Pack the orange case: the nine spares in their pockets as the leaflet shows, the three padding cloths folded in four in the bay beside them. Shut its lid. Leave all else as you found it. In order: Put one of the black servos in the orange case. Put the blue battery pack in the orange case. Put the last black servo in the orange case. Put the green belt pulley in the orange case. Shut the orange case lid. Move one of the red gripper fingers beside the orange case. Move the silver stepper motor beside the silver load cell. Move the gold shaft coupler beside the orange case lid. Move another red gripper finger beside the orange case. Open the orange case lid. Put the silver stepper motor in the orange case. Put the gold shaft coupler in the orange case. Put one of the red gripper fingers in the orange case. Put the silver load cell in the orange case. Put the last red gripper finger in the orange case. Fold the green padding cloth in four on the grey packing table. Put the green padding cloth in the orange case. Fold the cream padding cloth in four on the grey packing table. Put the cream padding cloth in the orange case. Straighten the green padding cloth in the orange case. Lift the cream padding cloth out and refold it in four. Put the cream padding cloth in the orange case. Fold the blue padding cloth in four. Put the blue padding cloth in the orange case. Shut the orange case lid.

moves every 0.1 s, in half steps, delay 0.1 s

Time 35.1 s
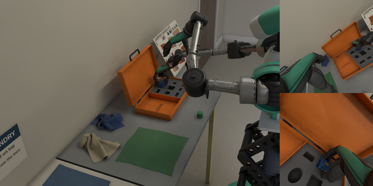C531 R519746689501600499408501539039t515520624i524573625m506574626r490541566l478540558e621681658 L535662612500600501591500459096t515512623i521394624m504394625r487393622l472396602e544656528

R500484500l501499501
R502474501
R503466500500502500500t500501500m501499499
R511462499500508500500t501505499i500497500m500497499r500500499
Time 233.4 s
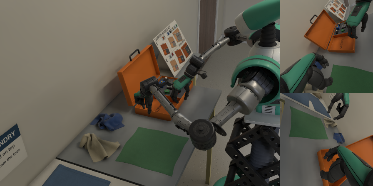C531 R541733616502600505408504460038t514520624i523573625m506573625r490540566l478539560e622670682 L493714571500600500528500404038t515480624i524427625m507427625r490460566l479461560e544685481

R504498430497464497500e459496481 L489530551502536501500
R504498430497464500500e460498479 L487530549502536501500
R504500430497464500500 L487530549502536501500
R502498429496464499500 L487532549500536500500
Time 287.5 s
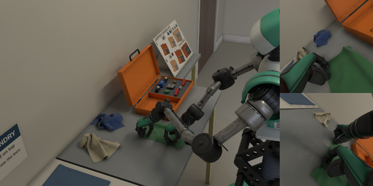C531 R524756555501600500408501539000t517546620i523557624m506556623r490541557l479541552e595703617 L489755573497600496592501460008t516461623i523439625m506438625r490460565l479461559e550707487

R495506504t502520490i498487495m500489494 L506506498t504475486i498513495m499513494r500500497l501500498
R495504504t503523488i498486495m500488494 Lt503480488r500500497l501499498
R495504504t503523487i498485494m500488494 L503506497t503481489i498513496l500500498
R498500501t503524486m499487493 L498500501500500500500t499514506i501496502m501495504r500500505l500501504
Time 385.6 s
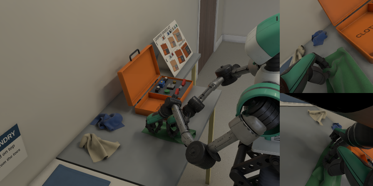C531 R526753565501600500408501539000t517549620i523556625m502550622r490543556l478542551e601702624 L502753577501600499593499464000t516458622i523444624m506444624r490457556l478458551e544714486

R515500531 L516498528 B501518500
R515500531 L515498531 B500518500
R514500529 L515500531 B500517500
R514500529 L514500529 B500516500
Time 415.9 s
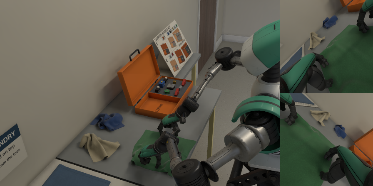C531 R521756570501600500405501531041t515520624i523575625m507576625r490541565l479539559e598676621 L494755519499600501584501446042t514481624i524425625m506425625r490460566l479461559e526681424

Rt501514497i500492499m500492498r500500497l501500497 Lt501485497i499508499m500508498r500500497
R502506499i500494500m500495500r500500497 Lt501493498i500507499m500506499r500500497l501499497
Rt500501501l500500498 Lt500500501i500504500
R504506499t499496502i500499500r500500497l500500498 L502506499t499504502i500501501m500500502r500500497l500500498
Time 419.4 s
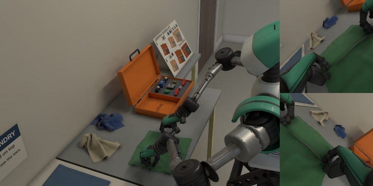C531 R520756570501600500405501531006t516538623i523559624m506560624r490540564l478540558e598676621 L494755519499600501584501446006t516461623i523440624m506440624r490459564l479461558e526681424

Rt501510497i499495499m500495498r500500497l500500498 Lm500504499r500500497l500500498
R503506501i499495499l500500498 L501506497r500500497l500500498
R503506501t501510496m500495498r500500497 Ll500500498
Rt501510496i499494498r500501497l500501498 Lt500494498i499504500r500499497l500499498
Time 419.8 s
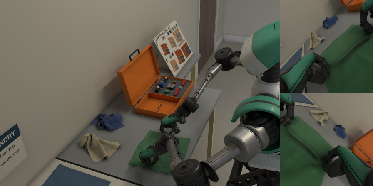C531 R520756570501600500405501531001t516542622i523557624m506558624r490541560l479540555e598676621 L494755519499600501584501446000t516456621i523442623m506444623r490459560l479460555e526681424

Rm499494498l500501498 Ll500499498
R503508501r500501498l500501498 L499508498m500503499r500499498l500499498
Rt501511496r500501498l500501498 Lt500492498i499505499m500504499r500499498l500499498
hold
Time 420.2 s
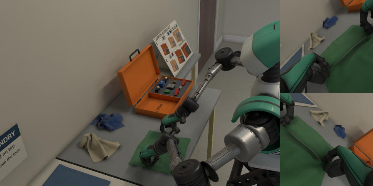C531 R520756570500600500405500531001t516541622i523557624m506558624r490542557l478541552e598676621 L494755519499600501584502446000t516456621i523443624m506444623r490458557l478458552e526681424

Rr500501499 Lr500499499
Lt501491496i499506498m499505498
Lr499499500
hold
Rr499501500 L499508498
Lt500496498i500502499m500500499r500500501l501501501
L501506497497498499500t499512502i501490501m501488501r501503503l501502503
L501502497497496499500t499527503i501479502m501479502r501503506l501502507
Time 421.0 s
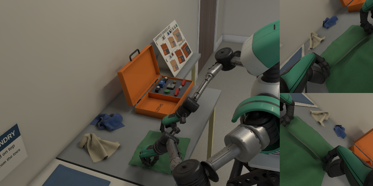C531 R520756570500600500405500530001t516541622i523557624m506558624r490543556l478542551e598677621 L494755519499600501584501446000t516456622i523443624m506444624r490457557l478459551e526681424

L501498497497494499500t499530503i500477502m501478502r500501505l500501505
L501498497500494500500t499524501i500478501m500481501r500500504l500501503
L502500499500496500500t499516499i500485499m500486500r500500502l500500502
L504500499t500506500i500491499r500500502
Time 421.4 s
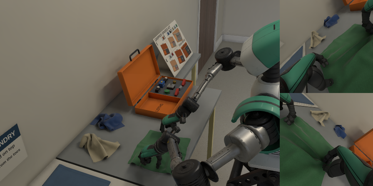C531 R520756570501600500405500530001t516541622i523556624m506558624r490543556l478542551e598677621 L495755518499600501586501449051t515485624i524419626m507421625r490460562l478461557e526681424

L504500499t500502500i500501500m500494500r500500502l500500502
L506500498t500497500i500501500m500496499r500500503
L506500498t501490500i500504501m500503500r500500501
L505500496t501484499i500506500m500508500r500499498l501500498
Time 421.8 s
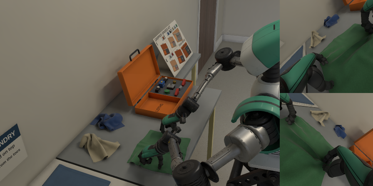C531 R520756570501600500405500531001t516541622i523556624m506558624r490543556l478542551e598676621 L496755518499600500586501449059t515488624i524416625m507413625r490460565l478461559e526682424

L503500497t501481498i499508500m500511500r500500497
L503500497t501485497i499508499m500509499r500500497l501499497
L506500498t500493498i500506499m500507499r500500497l501500498
L506500498t499515502i501498500m500498501r500500502l500500502
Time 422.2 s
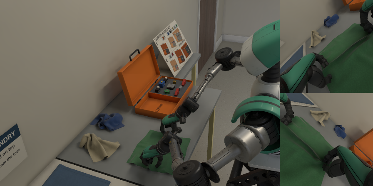C531 R520756570501600500405500531001t516541622i523556624m506558624r490543556l478542551e598676621 L497755517499600500586501449030t516469622i523424625m507424624r490460562l479460556e526681423

L506500498t499519503i501495501m500495501r500500502l500500502
L504500499l500500503
L506500498r500500502
L504502499
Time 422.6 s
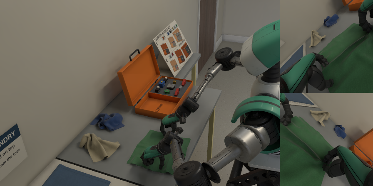C531 R520756570501600500405500531001t516541622i523556624m506558624r490543556l478542551e598676621 L498754517499600500586501449051t515486625i524420626m507420625r490460564l479460558e527681422

L504504499
L502506499
hold
L500508500
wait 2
Li500500499
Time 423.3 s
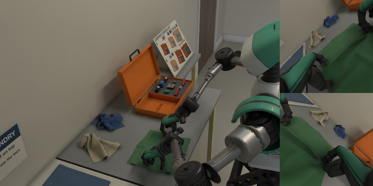C531 R520756570501600500405500531001t516541622i523557624m506558624r490543556l478542551e598676621 L498755517499600500586501449052t515486625i524420625m506420625r491460565l479460559e527682422

L502506499t500501499
hold
Li500499500
L500504500t500499501i500501501
L501504497t500496500m500501500
L503504497t501489500i499505500m500505500r499500498l500500499
L505506496t501483498i499508499m500508499r500500497l500500497
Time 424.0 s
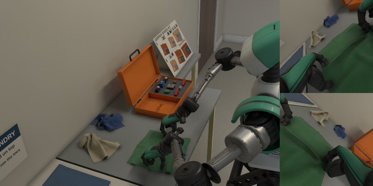C531 R520756570501600500405500531001t516541622i523556624m506558624r490543556l478542551e598676621 L498755517499600500586501449051t515486624i524420626m506420625r491460565l479460559e527682422

L507504496t501483498i499510499m500509499
L505504496t501486497i500509499m500508498r500500497
L505504496t501490498i500509499m500508499r500500497l501499498
L506504498i500507499m500506499l501499498
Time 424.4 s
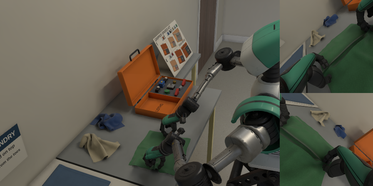C531 R520756570501600500405500531001t516541622i523556624m506558624r490543556l478542551e598676621 L499755516499600501586501449024t516468622i523429625m506429624r490460562l479460556e528682421

L505504496t500497500r500500497l501499498
L505504496t500498500i500504500m500503500l500500498
L505504496r500499497l500500498
L505504496t500496499i500504500m500504500l500500498
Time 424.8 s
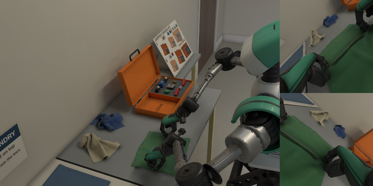C531 R520756570501600500405500530001t516541622i523556624m506558624r490543556l478542551e598676621 L500755515499600501586501449012t517463621i523436624m506436623r490460559l479459554e528682421

L505504496t500496499i499504499m500504500
L505504496t500494498i499505499m499505499r499499499l500499499
L505506496t500495499i499505499l500499499
L505504496t500495499m500503499r499499499
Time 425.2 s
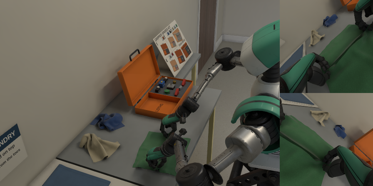C531 R520756570501600500405500530001t516541622i523556624m506558624r490543556l478542551e598676621 L501755515499600501586501449005t517459620i523439624m506440623r490459557l479459552e528682420

L506504494i500505499r500499499
L506506494t500495499i499506499m500503500r500498499
L504506494i499506499
L504506494t500494498m500504499
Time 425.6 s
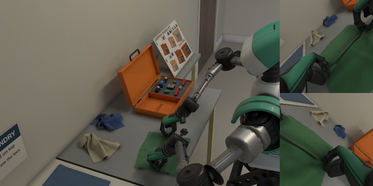C531 R520756570501600500405500530001t516541622i523556624m506558624r490543556l478542551e598676621 L503755514499600501586501449002t516458621i524440624m506441623r490458556l478458551e529682419

L506506494t500493498i499507499m500504499
L506506494i499507498m500504499
L506506494i499508498
Lt501492497m500505499
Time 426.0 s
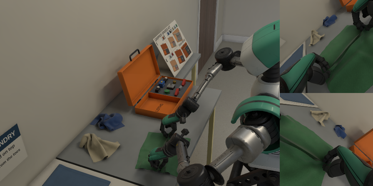C531 R520756570501600500405500530001t516541622i523556624m506558624r490543556l478542551e598676621 L504755514499600501586501449001t516458622i523440625m506443623r490457556l478458551e529682419

hold
Li499508498m500505498
Lt500491497
hold
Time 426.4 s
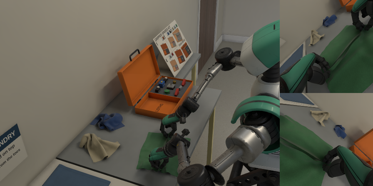C531 R520756570501600500405500530001t516541622i523556624m506558624r490543556l478542551e598676621 L504755514499600501586501449001t516458622i524441625m506444624r490457556l478458551e529682419

hold
Lt500490497i498508498m499505498
hold
hold
Lt501489496i498509497m500506498
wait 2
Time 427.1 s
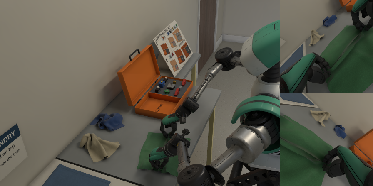C531 R520756570501600500405500530001t516541622i523556624m506558624r490543556l478542551e598677621 L504755514499600501586501449000t516458623i524442625m506444624r490457556l478458551e529682419

R503506501 L499506496
R503502501 L499502496i499509497
R503496501 L499498496
R503488501 L497490499
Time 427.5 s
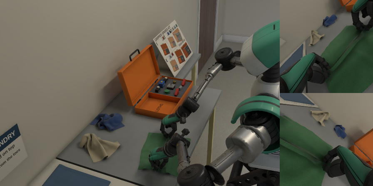C531 R521756569501600500405501530001t516541622i523557624m506558624r490543556l478542551e598676621 L504755514499600501586501449000t516457622i524443625m506445624r490457556l478458551e529682419

R504478501 L498482501
R506472500500502500500 L496474501m499506497
R508464499 L497466503
R509458501500502500500 L494460506
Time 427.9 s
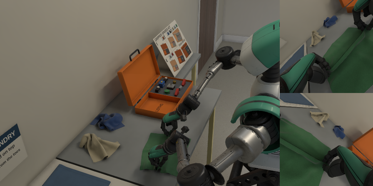C531 R522752569501600500405501531001t516541622i523557624m506557624r490543556l478542551e599675622 L503751514499600501586501449000t516457622i524443625m506445624r490457556l478458551e529681418

R510454503500502500500 L494456506497500499500
R511456502e506472506 L494456506
R511454501499502498500e506472506 L494454506
R513454502501504497500 L494454506
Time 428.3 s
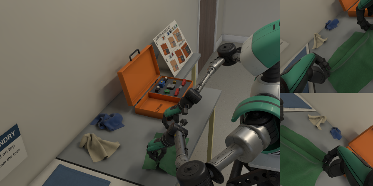C531 R523743569501600500405501532001t516541622i523557624m506557624r490543556l478542551e601671624 L502742515500600500586500449000t516457622i524444625m505445624r490457556l478458551e528678419

R513454502 L494456506499500498500
R511456501 L494456506
R509458501 L496458506
R508460504500502500500 L498460505
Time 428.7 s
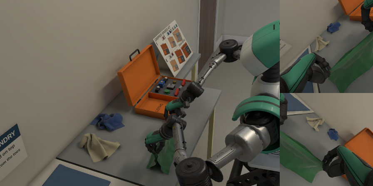C531 R526734569502600500406502534001t516541622i523557624m506557624r490543556l478542551e603667625 L501733517501600499586499450000t516457622i524444625m505445624r490457556l478458551e527675419

R506462504 L499462504
R503464503 L499464504e495482504
R503466503 L499466504
R503470503 L499470504
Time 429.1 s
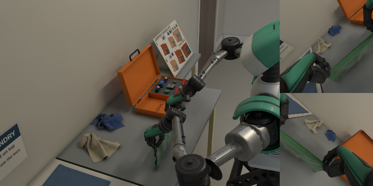C531 R526726570502600500406501535001t516541622i523557625m506557624r490543556l478542551e604664626 L501725518501600500586499450000t516457622i524444625m505445624r490457556l478458551e526673420

R503476503 L501476502
R501482502 L500482500
Re500488500
L500498500
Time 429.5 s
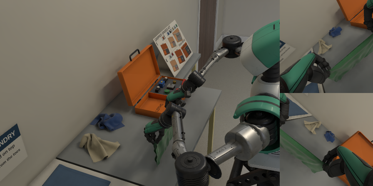C531 R527722571502600500406501535001t516541622i523557625m506557624r490543556l478542551e605662626 L501721519501600500586499449000t516457622i524444625m505445624r490457556l478458551e526671420

hold
hold
hold
hold
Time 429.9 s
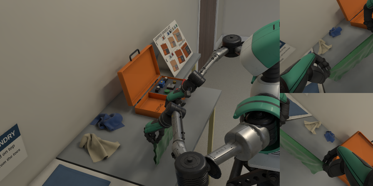C531 R527722571502600500406502535001t516541622i523557625m506557624r490543556l478542551e605661626 L501721519501600500586499450000t516457622i524444625m505445624r490457556l478458551e526671420

hold
hold
hold
R499502503 L498502501
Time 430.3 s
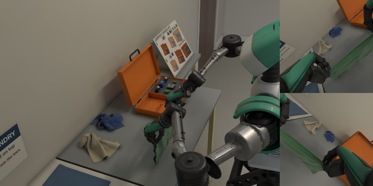C531 R527722570502600500406502535001t516541622i523557625m506557624r490543556l478542551e605661626 L501721519501600500586499449000t516457622i524444625m505445624r490457556l478458551e526671420

R497506503 L496506501
R491512503 L491512505
R487518505500498500500 L487518506
R485520505 L486520507
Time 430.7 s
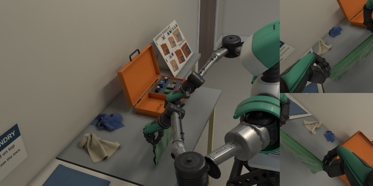C531 R525723571502600500406502535001t516541622i523557625m506557624r490543556l478542551e605661626 L500723519501600499586499449000t516457622i524444625m505445624r490457556l478458551e525671421

R484522508 L486522509501500502500t501489496
R482522508 L482522510
R480522509497500499500 L480522511499500498500
R478522510497500497500 L477520512499500496500
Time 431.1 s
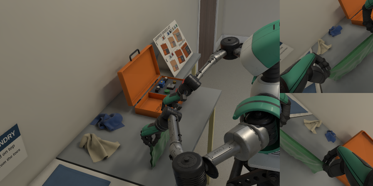C531 R522728573502600500406502534001t516541622i523557625m506557624r490543556l478542551e603663625 L496727521500600499586499449000t516457623i524444625m505445624r490457556l478458551e524673423

R474522511498500494500 L475520513499500496500
R472522512498500494500 L474520511499500496500
R472520512499500496500 L474522511498500494500
R474520511499500496500 L475522513496500495500
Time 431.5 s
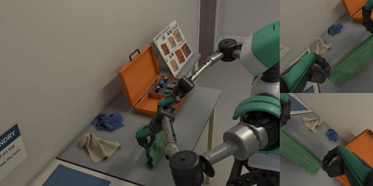C531 R517733575506600498406506534001t516541622i523557624m506557624r490543556l478542551e601665624 L491732524504600498586496450000t516457623i524444625m505445624r490457556l478458551e523675427

R475520513498500494500 L473520514496500495500
R472520512498500494500 L473520514497500497500e489500525
R470520512498500494500 L473520514498500494500
R472520512497500492500 L473520514498500494500
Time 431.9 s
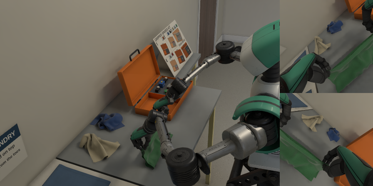C531 R511737577510599497406510534001t516541622i523557624m506557624r490543556l478542551e597667622 L486736526507600495586491450000t516457623i524444625m505445624r490457556l478458551e521676432

R473522514497500492500e478502486 L470520512496500493500
R472520512497500492500 L471520514496500493500
R471518514497500491500i499493498 L471518514495500491500
R470518512497500491500 L473518514495500491500
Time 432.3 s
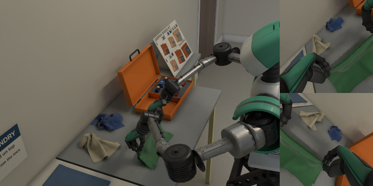C531 R506741580516599495407516533001t516541623i523557624m506557624r490543556l478542551e593668619 L480741529513599492585485450000t516457623i524444625m505445624r490457556l478458551e519677438

R470520512497500491500 L472520512495500491500
R473520514497500492500m500494498 L472520512496500493500
R473520514497500492500 L471518514496500493500
R475520513497500492500t501512496 L473518514496500493500
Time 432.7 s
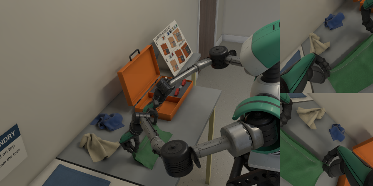C531 R501745582522597493408523533001t516541623i523556625m506557624r490543556l478542551e588670615 L475745531519598489584478451000t516457623i524444625m505445624r490457556l478458551e517679445

R474518511497500492500 L475518513496500493500
R476516510497500492500t501513495 L478518510496500493500
R480514509497500492500i499493497m500494497 L480514509498500494500
R482514508498502494500 L482514508498500494500
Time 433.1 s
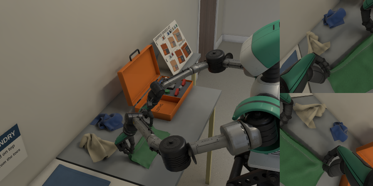C531 R496749585528595491410530532001t516541623i523556625m506557624r490543556l478542551e583673610 L470748534525596485582471451000t516457623i524444625m505445624r490457556l478458551e516681453

R482514508498502494500 L482512508496500495500
R482514508498500494500i499493498 L482512508496500495500
R484512508498500494500 L484512508497500497500
R487508506 L487510506499500496500
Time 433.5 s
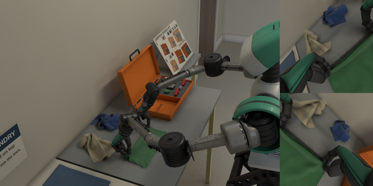C531 R492752587532594489412534532000t516541623i523556625m506557624r490543556l478542551e579676605 L467751535528594483581467452000t516457623i524444625m505445624r490457556l478458551e516682459

R492506503499500498500 L493506504
L496502501
hold
hold
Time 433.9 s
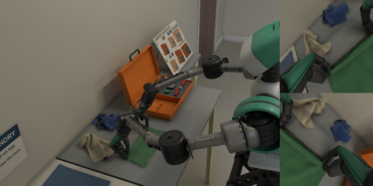C531 R491753587534593488412536532000t516541623i523556625m506557624r490543556l478542551e577677602 L465752536530594483581466452000t516457623i524444625m505445624r490457556l478458551e517682463

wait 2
R498500501501500502500t501511496i499494498m500495498l500500501 Lt501491496i498506498m500504498r500500501
R498498501501500504500t500500499i500502500m500503500r500498503l501498502 L498498501501500504500t500502500i499498500m501496500r500500503l501501502
R498498501502500506500t499486501i500512500m500512501r500498507l501497505 L498498501502500506500t499516502i500488501m501487501r500502505l501502506
R499498503503500508500t499481501i500516500m500515501r500498506l501498507 L498500501504500507500t499521502i500484500m501483501r500502506l501502507e499494490
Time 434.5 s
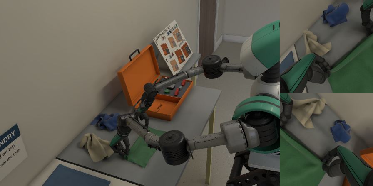C531 R490753587532594489412534532002t516540623i523557625m506558624r490542558l478541552e577677603 L465752536528594483581467452000t516458623i523443625m506443624r490457558l479459552e517682462

R496500501503500509500t499481502m500513501 L499500503505500509500t499519501
R496500501503500509500t500490500r500500502 L497498503506498511500i500493500l500500504
R496500501503500509500t500496500m500502500r500500502l500500502 L497500503505500509500t500504500r500500502l500500502
R495498504504500511500t500499500 L494500502505500509500r500500502
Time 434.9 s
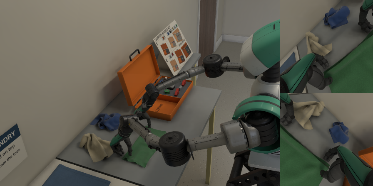C531 R490753588526596491410528533036t515521624i523572625m506573625r490541563l478539558e579677604 L464752537522597487583474451036t515478624i523428625m507428625r490459563l479461559e517682460

R494498502504500511500r500500502 L494500502505500509500r500500502
R496498501504500511500e506492511 L496500501506500511500
R497498503504500511500 L496500501506500511500r500501501
R494498502504500511500r500499501 L496500501505500509500r500501501
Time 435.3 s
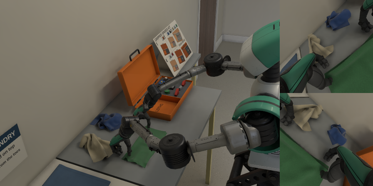C531 R488753588519598494408520533037t515521624i523572625m506573625r490541565l478539559e580676606 L463753537516598490585481450037t515479624i524427625m507428625r490459565l479461560e517682457

R492500503504500511500 L495498504507500508500
R491500505504500511500 L491500505506500511500
R489500506504500511500 L487500506506500511500
R487498506502500512500 L487500506506500511500
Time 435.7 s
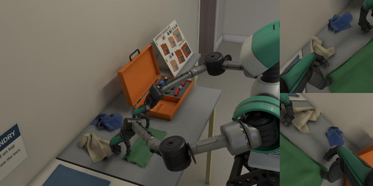C531 R486753589511599497407512534037t515521624i523572625m506573625r490540566l478539559e581676608 L461753538509599494586489450037t515479624i524427625m507428625r490460566l479461560e517683455

R486498507504500511500 L486498507508500510500
R486496507504500511500 L487496505506498511500
R487490505503500509500 L487490505505498509500
R489484506502500506500 L489484504504500507500
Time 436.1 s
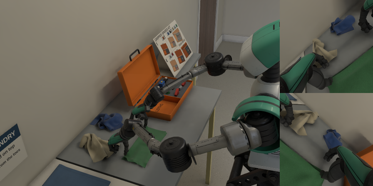C531 R483753591503600499406504534037t515521624i523572625m506573625r490540566l478539559e582676608 L458752540502600498586497450037t515479624i524427625m507428625r490460566l479461560e517684455

R491476505501500504500 L489476504
R493472504 L491472503
R492470503 L493470504
R494472502 L495472504
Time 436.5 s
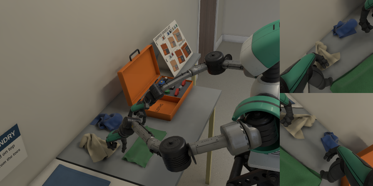C531 R481748592501600500406501534037t515521624i523572625m506573625r490540566l478539559e582675609 L456748541500600500586500449037t515479624i524427625m507428625r490460566l479461560e517683454

R496478501 L497478503
R497484503 L496486501
L498492501
hold
